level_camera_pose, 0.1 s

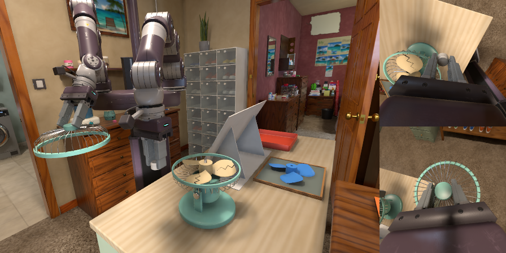R -376 129 576, -14 77 -63, -98 0 21, 42. L -101 223 477, 0 100 0, -81 0 58, 29. Base. Camera 407, -1 26 96, 100 5 0
R406532394486577437402500521042 L475556369500600500419500558029 B500500500

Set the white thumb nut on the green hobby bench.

R406532394486577437402500521032 L468567370500600499429500571000
